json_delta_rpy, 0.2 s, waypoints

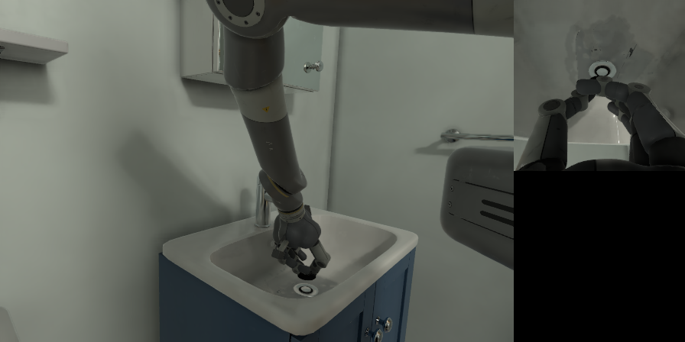R 610 162 780, 34 -32 -88, 68 73 0, 15, tips 0 -19 176, 30 -21 141, 0 19 179, -30 28 178. Camera -112 365 1132, 99 -9 -15, -9 -100 4

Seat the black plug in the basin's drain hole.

{"arm": {"position": {"x": -0.1, "y": 1.3, "z": 1.5}, "grip": 0.00, "thumb": {"thumb_x": 0.0, "thumb_y": 8.2, "thumb_z": -3.2}, "index": {"index_x": 0.0, "index_y": 0.1, "index_z": -0.1}, "middle": {"middle_x": 0.0, "middle_y": -13.0, "middle_z": -4.8}, "ring": {"ring_x": 0.0, "ring_y": 0.3, "ring_z": 0.1}}}
